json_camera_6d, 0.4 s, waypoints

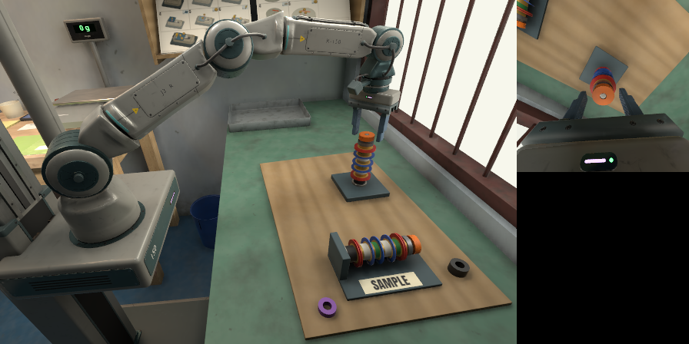R 298 -106 736, 7 84 54, -68 -36 64, 60. Base. Camera 521, -7 -84 -54
{"arm": {"position": [0.298, -0.106, 0.736], "rotation": [-0.726, 0.417, -0.547, -0.684, -0.355, 0.637], "gripper": 0.060}, "base": [0.000, 0.000, 0.000]}

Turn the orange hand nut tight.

{"arm": {"position": [0.272, -0.144, 0.703], "rotation": [-0.716, 0.489, -0.499, -0.678, -0.318, 0.662], "gripper": 0.076}, "base": [0.000, 0.000, 0.000]}
